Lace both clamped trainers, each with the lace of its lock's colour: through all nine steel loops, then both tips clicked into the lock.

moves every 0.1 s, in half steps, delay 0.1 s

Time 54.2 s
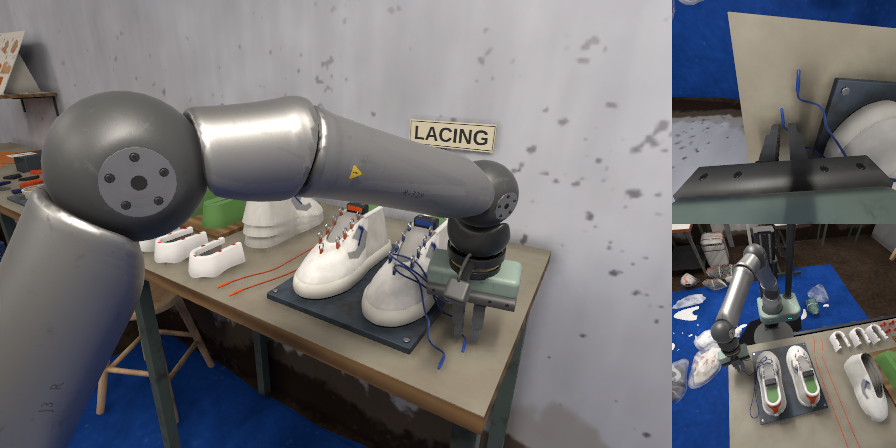C521 R552596373509598519409500542012e470520318

R500504500
R500502500
R500502500500500500488
hold
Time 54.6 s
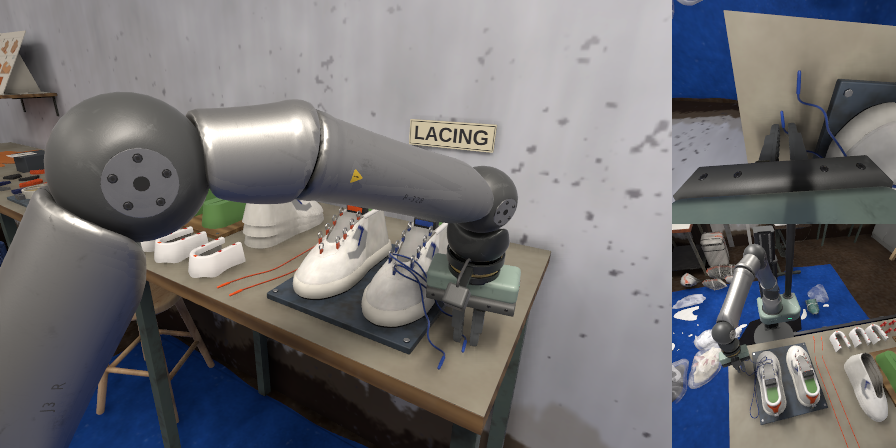C521 R552597373509598519409500542012e470520318

hold
hold
hold
hold
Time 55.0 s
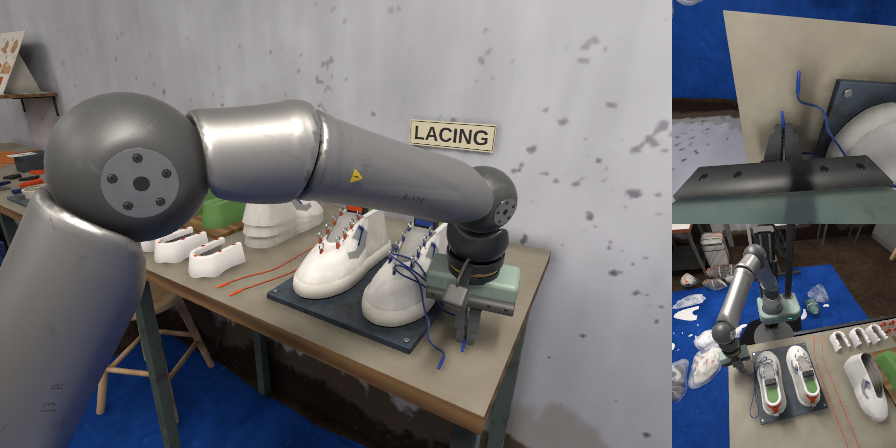C521 R552597373509598519409500542004e470520318

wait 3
R502476500
R501448502502500499500
R499428522515496489500
R499424545530494478500
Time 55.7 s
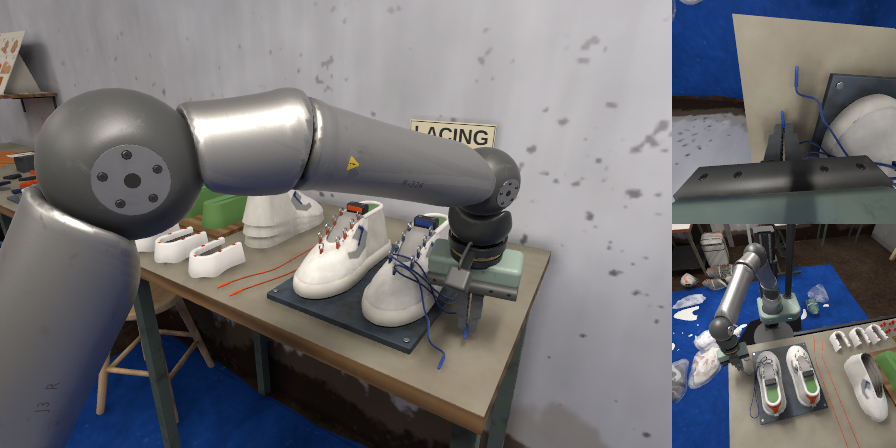C521 R552590374511597521409501542004e469519317

R491428564540494473500
R477436569539496475500
R448446551523514489500
R423458529507524504500
